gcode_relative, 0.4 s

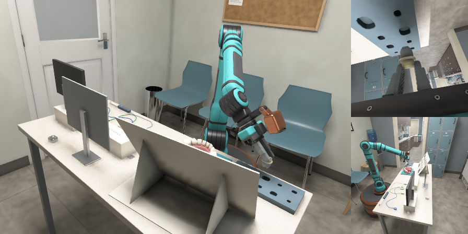R 538 340 110, 18 73 -66, -97 24 0, 21. Base. Camera 1334 379 569, -80 -42 -42, -49 87 7

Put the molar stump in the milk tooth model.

G91 G1 X4.2 Y-57.1 Z11.0 A0.3 B0.2 C-16.3 S0.3
